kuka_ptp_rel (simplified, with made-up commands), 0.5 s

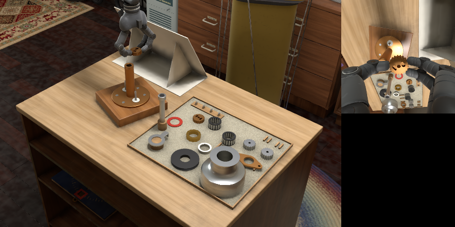R joints 111 73 -121 122 -75 -1 -3, 580 -474 223, 3 4 -100, -76 65 0, 37, tips 0 -30 158, 15 29 160, -15 29 160. Torso joints 837. Base. Camera 2101 -10 1175, -77 -16 -62, -21 98 0

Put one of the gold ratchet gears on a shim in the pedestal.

PTP_REL {A1 -6.61, A2 -0.71, A3 -2.91, A4 -7.46, A5 7.97, A6 -3.01, A7 -12.85}
GRIP(22.0)
SET_torso({t1 -0.8})
